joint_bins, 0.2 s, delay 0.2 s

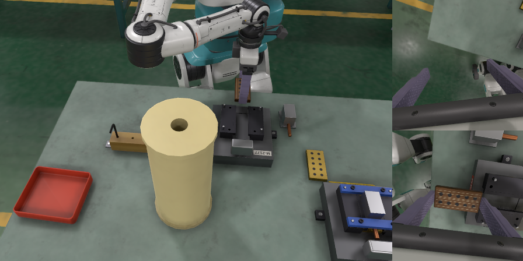R joints 87 29 -93 133 85 -89 40, 275 -80 88, 0 0 -100, 90 -43 0, 100. L joints -20 124 33 103 123 -91 29, 398 362 294, 0 0 -100, 0 -100 0, 128. Torso joints 288. Base. Camera 952 -484 790, -61 22 -76, 34 94 0

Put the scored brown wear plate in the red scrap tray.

133 159 137 132 140 123 125 178 128 128 128 128 128 128 128 255 128 128 128 128
